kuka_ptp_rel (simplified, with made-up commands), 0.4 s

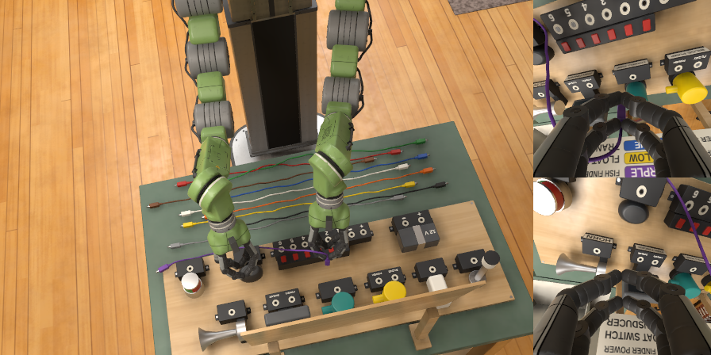R joints 6 33 27 63 143 127 27, 706 -229 194, 38 9 -92, -26 97 -1, 0, tips 18 -7 145, 18 6 146, -18 7 146, -18 -6 146. L joints -20 47 7 68 136 122 52, 704 -18 193, 38 -10 -92, 26 97 0, 0, tips 18 3 146, 18 -5 147, -18 -8 146, -18 7 146. Torso joints 695. Base. Camera 1219 -164 1496, -49 3 -87, 19 98 -8

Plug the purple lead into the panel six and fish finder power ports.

R: PTP_REL {A1 0.12, A2 -0.28, A3 0.20, A4 0.23, A5 -0.09, A6 0.23, A7 -0.23}
R: SET_thumb({thumb_x 0.0, thumb_y -6.2, thumb_z 0.9})
R: SET_index({index_x 0.0, index_y 7.2, index_z 1.6})
R: SET_middle({middle_x 0.0, middle_y 5.6, middle_z 1.5})
R: SET_ring({ring_x 0.0, ring_y -6.4, ring_z 1.6})
L: PTP_REL {A1 -0.64, A2 -2.84, A3 2.44, A4 2.09, A5 -4.52, A6 5.69, A7 -5.68}
